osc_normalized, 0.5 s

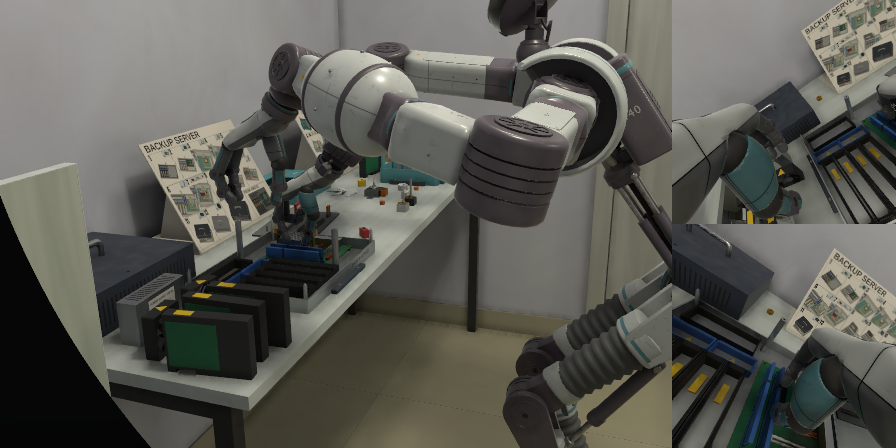R 642 200 851, 5 0 -100, 100 -9 4, 16, tips 21 33 153, 23 83 155, 9 55 93. L 591 459 1016, 1 0 -100, -100 1 -1, 63, tips 22 -17 153, 30 -99 154, 6 -100 154. Base. Camera -33 1528 1325, 38 -88 -29, -92 -39 -4

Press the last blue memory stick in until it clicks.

[-0.001, -0.002, -0.084, 0.000, 0.000, 0.000, 0.73, 0.000, 0.000, 0.000, 0.000, 0.000, 0.000, 0.000, 0.000, 0.000, 0.000, 0.000, 0.000, 0.000, 0.000, 0.000, -0.05, 0.000, 0.000, 0.000, 0.000, 0.000, 0.000, 0.000, 0.000, 0.000, 0.000, 0.000, 0.000]
